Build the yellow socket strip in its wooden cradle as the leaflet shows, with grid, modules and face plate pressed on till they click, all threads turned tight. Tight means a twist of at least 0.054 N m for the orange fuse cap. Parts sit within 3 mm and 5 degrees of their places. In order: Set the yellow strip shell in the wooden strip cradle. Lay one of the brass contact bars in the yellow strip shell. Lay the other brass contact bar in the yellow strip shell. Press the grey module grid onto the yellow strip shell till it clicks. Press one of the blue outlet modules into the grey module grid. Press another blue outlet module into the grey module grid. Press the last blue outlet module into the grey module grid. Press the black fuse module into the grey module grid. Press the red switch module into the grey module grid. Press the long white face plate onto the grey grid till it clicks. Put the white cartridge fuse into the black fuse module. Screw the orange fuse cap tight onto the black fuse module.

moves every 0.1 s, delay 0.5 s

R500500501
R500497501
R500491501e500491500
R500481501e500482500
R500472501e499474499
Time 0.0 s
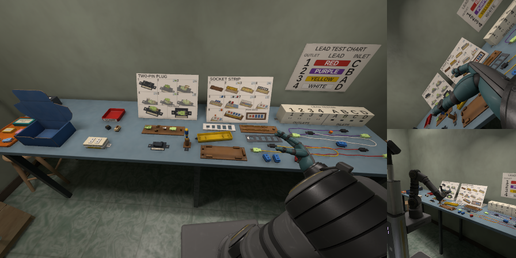C543 R576590328414483548545516588081t513490603i518589604m503590605e547548259

R500468501e497472498
R500469500e497472498
R500470500e498473499
R500473501e500473500
R501476501e502473502
R501482501e505475503
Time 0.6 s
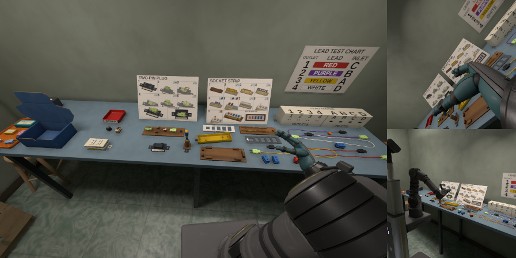C543 R572587335414482548545516588081t513490603i518589604m503590605e543545265

hold
hold
hold
hold
B500498499
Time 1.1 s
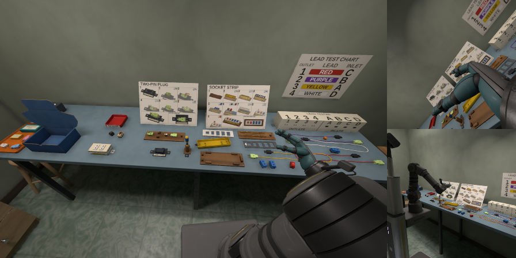C543 R571587328414483548546516588081t513490603i518589604m503590605e542546259

B502490497
B504477493
B506464488
B507452484
B508444482
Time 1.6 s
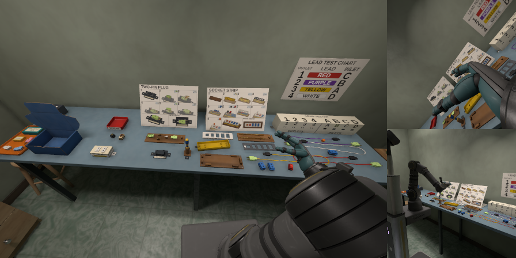C543 R572595335414483549547516587081t513490603i518589604m503590605e542553266

B509438480
B510436479
B510437479
B509441481
B508448483
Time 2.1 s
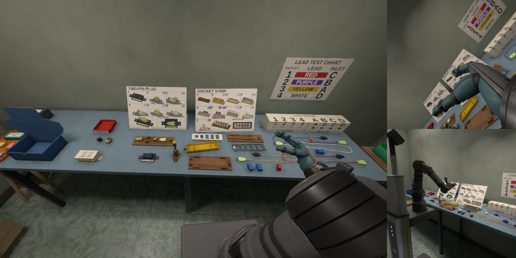C544 R586590335414483548546516587081t513490603i518589604m503590605e553549266

B506459486
B504471490
B502485495
hold
hold
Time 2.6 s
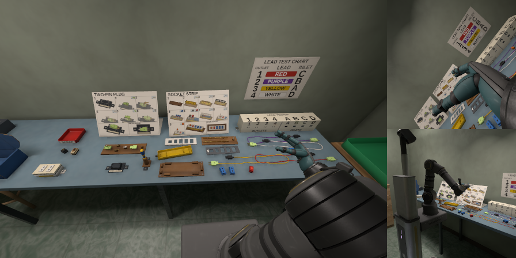C542 R579588337415482550547516587081t513490603i518589604m503590605e548546269

hold
hold
hold
R498502503499499500500
R492512512493495499500
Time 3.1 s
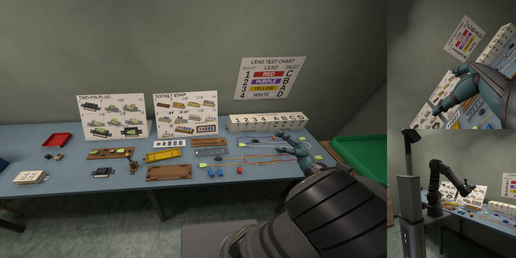C543 R571591333414483548546516587081t513490603i518589604m503590605e542549265

R480530526484487497500
R463553540473478493500
R444576550465470486500
R427593554462463476500
R413603554465458465500e522518553
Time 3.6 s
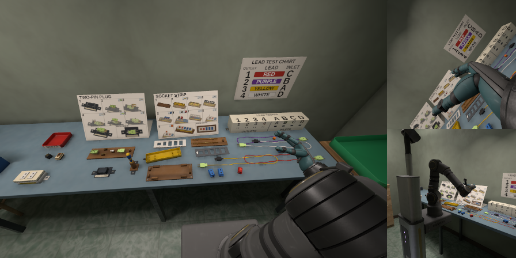C542 R569587333414483548545517588081t513490603i518589604m503590605e541544264

R401603554476455457500e516524560
R391593557492455454500e507530564
R379574562510458457500e496535566
R366551564525463466500e485538562
R356525561536470478500e477538556
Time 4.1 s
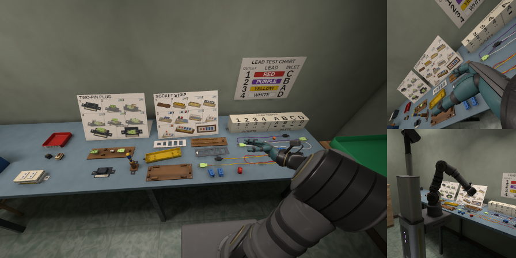C542 R542623352403523500513554583081t513490603i518589604m503590605e550548278

R355503551539477491500e472537546
R367486538537484501500e472533536
R391478525530490507500e476527526
R424479514521494508500e483519517
R457485507513497506500e491511509
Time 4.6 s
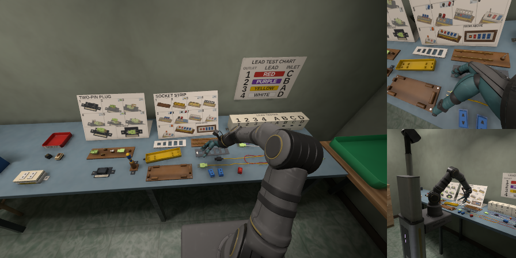C542 R499649373437568464492540591081t513490603i518589604m503590605e549562304

Re497505504
hold
hold
hold
hold
